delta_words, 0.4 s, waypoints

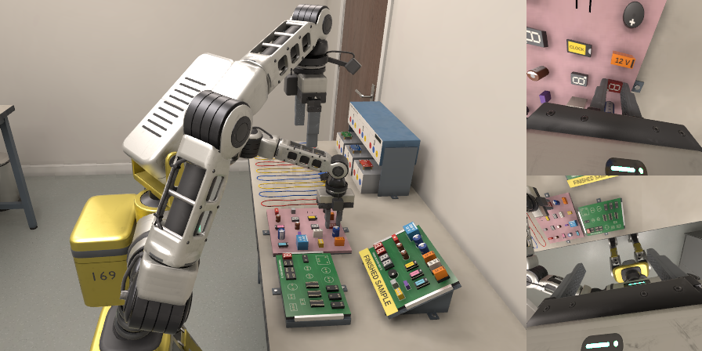R 89 317 822, 0 100 0, 12 0 -99, 110. L 234 779 1172, 0 100 0, 100 0 7, 24. Base. Camera 793, 0 46 89, 100 -1 0

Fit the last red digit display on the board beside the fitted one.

L left 3 up 32 near 4 close 24
